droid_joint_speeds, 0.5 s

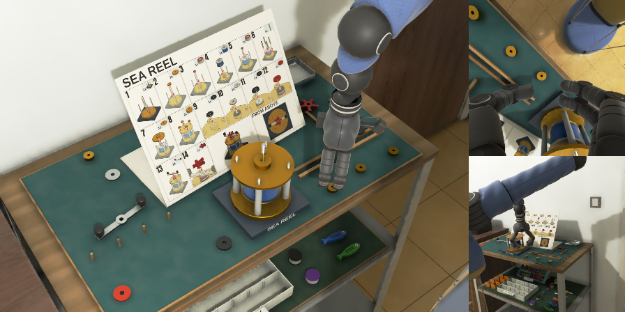R joints 119 38 -122 137 -65 6 61, 529 -174 89, 0 0 -100, -54 84 0, 42, tips 0 -33 159, 15 31 160, -15 32 160. Torso joints 673. Base. Camera 54 594 1039, 49 -49 -72, -70 -72 1

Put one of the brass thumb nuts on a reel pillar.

[-0.13, 0.02, -0.09, -0.05, 0.04, -0.17, -0.16, 0.72, 0.000, 0.000, 0.000, 0.000, 0.000, 0.000, 0.000, 0.000, 0.000, 0.000, 0.000, 0.000, 0.000]
